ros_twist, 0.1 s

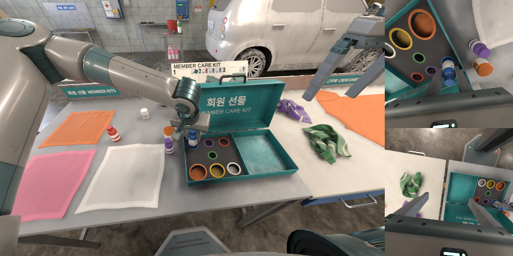R 410 -440 1161, 0 0 -100, 0 100 0, 128. L 500 -58 926, 29 -11 -95, 35 94 0, 38. Base. Head -7 45. Camera 136 -12 1349, 70 -8 -71, -12 -99 0

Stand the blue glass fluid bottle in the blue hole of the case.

right_twist: {linear: {x: 0.000, y: 0.000, z: 0.000}, angular: {x: 0.00, y: 0.00, z: 0.00}}
right_gripper: {position: 0.128}
left_twist: {linear: {x: -0.002, y: 0.000, z: -0.038}, angular: {x: 0.00, y: 0.00, z: 0.00}}
left_gripper: {position: 0.035}
cmd_vel: {linear: {x: 0.000, y: 0.000}, angular: {z: 0.00}}
head: {pan: 0.00, tilt: 0.00}
